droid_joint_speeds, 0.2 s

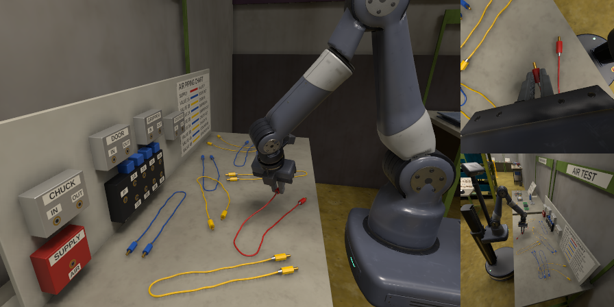R joints -2 28 112 -34 56 131, 365 -94 64, -15 -47 -87, -96 28 2, 13. Torso joints 505. Base. Camera 343 639 458, 21 -91 -37, -97 -22 0

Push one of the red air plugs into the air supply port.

[-0.65, 0.11, -0.22, -0.12, 0.01, -0.24, 1.00, 0.000, 0.000, 0.000, 0.00]
